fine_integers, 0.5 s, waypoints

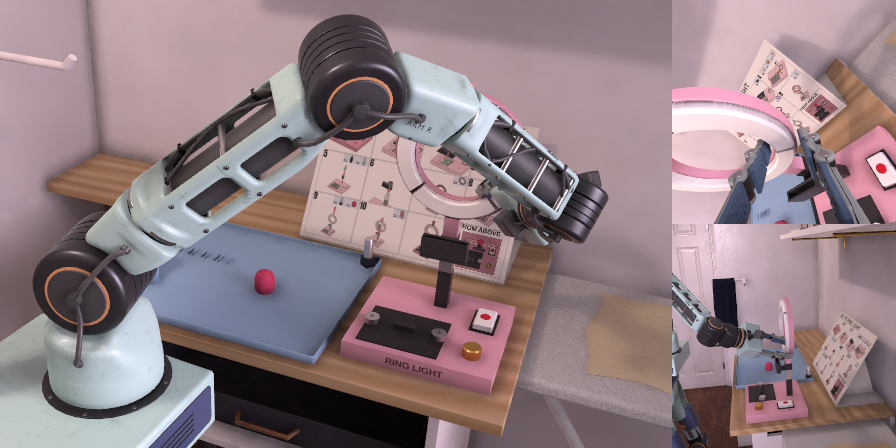R 558 -331 246, 79 45 -41, 4 -71 -70, 41. Base. Camera -559 -526 754, 82 34 -45, 41 -91 5
55758,-33122,24622,-21371,3887,-10775,4147,0,0,0

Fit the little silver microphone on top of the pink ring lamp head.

54926,-33712,24822,-21307,3866,-10832,4567,6,-1,3
